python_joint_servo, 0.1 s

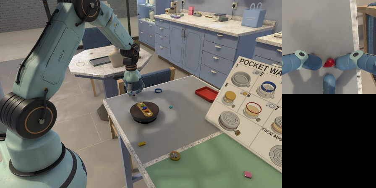R joints -14 32 98 -3 43 -14, 488 129 12, -1 0 -100, 87 50 -1, 23, tips 0 -19 132, 17 10 133, -17 10 133. Torso joints 280. Camera -71 -554 534, 58 64 -51, 72 -69 -5
arm.servo_j([-0.252, 0.560, 1.706, -0.050, 0.753, -0.236])
arm.gripper.move(0.023)
arm.move_thumb(0.000, -0.019, 0.132)
arm.move_index(0.017, 0.010, 0.133)
arm.move_middle(-0.017, 0.010, 0.133)
torso.move(0.280)

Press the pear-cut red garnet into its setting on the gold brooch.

arm.servo_j([-0.255, 0.571, 1.707, -0.052, 0.742, -0.257])
arm.gripper.move(0.019)
arm.move_thumb(0.000, -0.017, 0.131)
arm.move_index(0.015, 0.009, 0.131)
arm.move_middle(-0.014, 0.008, 0.131)
